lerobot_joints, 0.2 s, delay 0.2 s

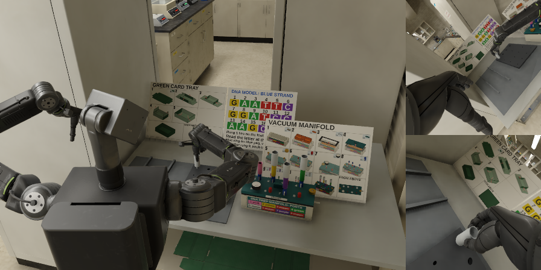R joints 73 32 -77 73 53 -59 40, 674 -162 877, 0 1 -100, 99 11 0, 18, tips 12 25 104, 20 55 105, 5 55 105, -8 33 51, -16 31 48. L joints 145 68 -107 126 106 -76 35, 399 207 1173, 0 0 -100, -91 42 0, 81, tips 13 10 103, 18 -89 104, 3 -90 105, -11 -90 102, -24 -88 86. Torso joints 682. Base. Camera -674 -291 1780, 86 6 -50, 5 -100 -4
{"right_j1.pos": 72.5, "right_j2.pos": 32.5, "right_j3.pos": -76.7, "right_j4.pos": 73.5, "right_j5.pos": 52.8, "right_j6.pos": -58.6, "right_j7.pos": 39.5, "right_grip.pos": 22, "right_thumb_x.pos": 12.3, "right_thumb_y.pos": 24.7, "right_thumb_z.pos": 104.5, "right_index_x.pos": 19.9, "right_index_y.pos": 55.4, "right_index_z.pos": 105.3, "right_middle_x.pos": 4.9, "right_middle_y.pos": 55.0, "right_middle_z.pos": 105.0, "right_ring_x.pos": -7.7, "right_ring_y.pos": 33.4, "right_ring_z.pos": 50.9, "right_little_x.pos": -16.3, "right_little_y.pos": 30.9, "right_little_z.pos": 48.1, "left_j1.pos": 145.3, "left_j2.pos": 68.3, "left_j3.pos": -106.7, "left_j4.pos": 126.1, "left_j5.pos": 106.0, "left_j6.pos": -75.6, "left_j7.pos": 34.9, "left_grip.pos": 100, "left_thumb_x.pos": 12.7, "left_thumb_y.pos": 10.3, "left_thumb_z.pos": 103.3, "left_index_x.pos": 17.7, "left_index_y.pos": -89.0, "left_index_z.pos": 104.3, "left_middle_x.pos": 3.3, "left_middle_y.pos": -89.5, "left_middle_z.pos": 105.2, "left_ring_x.pos": -10.5, "left_ring_y.pos": -90.1, "left_ring_z.pos": 102.1, "left_little_x.pos": -23.7, "left_little_y.pos": -87.9, "left_little_z.pos": 85.7, "t1.pos": 682.5, "forward.pos": 0.0, "left.pos": 0.0, "turn_left.pos": 0.0}

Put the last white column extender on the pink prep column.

{"right_j1.pos": 76.2, "right_j2.pos": 40.0, "right_j3.pos": -75.8, "right_j4.pos": 82.6, "right_j5.pos": 56.8, "right_j6.pos": -63.3, "right_j7.pos": 39.3, "right_grip.pos": 4, "right_thumb_x.pos": 13.4, "right_thumb_y.pos": 37.2, "right_thumb_z.pos": 100.8, "right_index_x.pos": 19.0, "right_index_y.pos": 48.7, "right_index_z.pos": 103.6, "right_middle_x.pos": 4.8, "right_middle_y.pos": 48.9, "right_middle_z.pos": 102.9, "right_ring_x.pos": -7.8, "right_ring_y.pos": 33.5, "right_ring_z.pos": 50.8, "right_little_x.pos": -15.8, "right_little_y.pos": 30.8, "right_little_z.pos": 48.4, "left_j1.pos": 145.4, "left_j2.pos": 68.3, "left_j3.pos": -106.7, "left_j4.pos": 126.1, "left_j5.pos": 106.0, "left_j6.pos": -75.6, "left_j7.pos": 35.0, "left_grip.pos": 100, "left_thumb_x.pos": 12.7, "left_thumb_y.pos": 10.3, "left_thumb_z.pos": 103.3, "left_index_x.pos": 17.7, "left_index_y.pos": -89.0, "left_index_z.pos": 104.3, "left_middle_x.pos": 3.3, "left_middle_y.pos": -89.5, "left_middle_z.pos": 105.2, "left_ring_x.pos": -10.5, "left_ring_y.pos": -90.1, "left_ring_z.pos": 102.1, "left_little_x.pos": -23.7, "left_little_y.pos": -87.9, "left_little_z.pos": 85.7, "t1.pos": 682.7, "forward.pos": 0.0, "left.pos": 0.0, "turn_left.pos": 0.0}
